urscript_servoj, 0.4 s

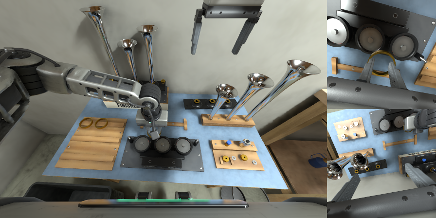R joints 124 34 -102 91 -62 97 -124, 442 -146 383, 0 0 -100, 0 100 0, 110. L joints 85 22 -108 112 -102 74 -91, 340 42 85, 0 1 -100, 5 100 1, 34. Torso joints 462. Base. Head 0 52. Camera 116 0 520, 62 0 -78, 0 -100 0
servoj([2.1566, 0.5900, -1.7762, 1.5828, -1.0878, 1.6970, -2.1684]) # right
rq_move(0) # right
servoj([1.4894, 0.3850, -1.8797, 1.9537, -1.7726, 1.2930, -1.5837]) # left
rq_move(175) # left
set_torso([0.462])
set_base([0.000, 0.000, 0.0000])
set_head([0.0002, 0.9001])

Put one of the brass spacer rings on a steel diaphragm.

servoj([2.1560, 0.5906, -1.7762, 1.5839, -1.0879, 1.6961, -2.1679]) # right
servoj([1.4165, 0.0553, -1.8513, 1.7835, -1.7861, 1.3259, -1.4169]) # left
rq_move(168) # left
set_base([0.000, 0.000, -0.0001])
